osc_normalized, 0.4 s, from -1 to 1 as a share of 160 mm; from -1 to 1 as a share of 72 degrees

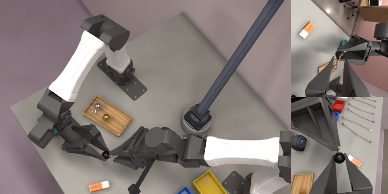R 333 -90 944, -17 73 -66, 95 31 10, 24. L 321 -62 961, 33 -74 -59, 1 -62 78, 26. Camera 614 213 2140, -37 -27 -89, -71 70 9

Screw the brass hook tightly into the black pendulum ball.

[0.011, -0.042, -0.014, -0.019, 0.005, -0.022, 0.63, -0.104, 0.206, 0.183, -0.102, 0.223, 0.178, 0.31]
